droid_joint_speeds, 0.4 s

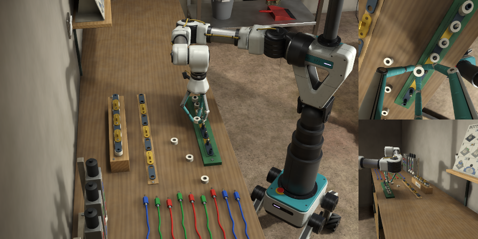R joints 87 75 -69 113 -88 102 83, 437 -334 75, 1 0 -100, -71 71 -1, 22, tips 0 -16 199, 16 9 199, -15 9 199. Torso joints 275. Base. Camera 1627 475 1185, -63 -48 -61, -60 80 0

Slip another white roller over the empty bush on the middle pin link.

[-0.05, -0.05, -0.01, 0.09, -0.02, -0.04, 0.13, 0.96, 0.000, 0.003, 0.000, -0.005, -0.003, 0.000, 0.006, -0.005, -0.001, 0.000, 0.000, 0.000, 0.000]
